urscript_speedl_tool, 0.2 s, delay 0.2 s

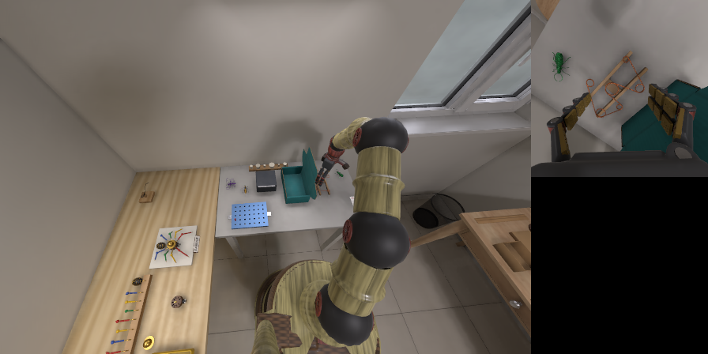R 346 868 605, 0 100 -1, -63 -1 -77, 113. Base. Camera 951, 0 82 57, 100 0 0

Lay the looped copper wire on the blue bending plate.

speedl(in_tool([-0.022, 0.033, 0.082, 0.00, 0.00, 0.00]), a=5)
rq_move(37)
set_base([0.000, 0.000, 0.00])
